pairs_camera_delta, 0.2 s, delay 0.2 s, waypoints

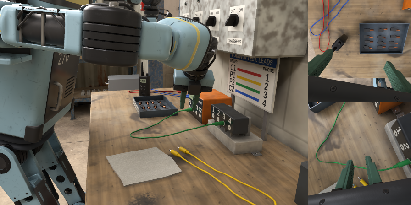R 107 8 820, -7 75 66, 100 6 4, 25. L -13 -274 1235, 0 96 28, -3 28 -96, 110. Base. Camera 363, 0 -96 -28

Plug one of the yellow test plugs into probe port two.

R: position x=-11 y=+65 z=-57 rotation rx=+1.1 ry=-28.6 rz=-11.7 | L: position x=+0 y=+0 z=+0 rotation rx=+0.0 ry=+0.0 rz=-0.1 | base forward=-1 left=+0 turn_left=+0.0
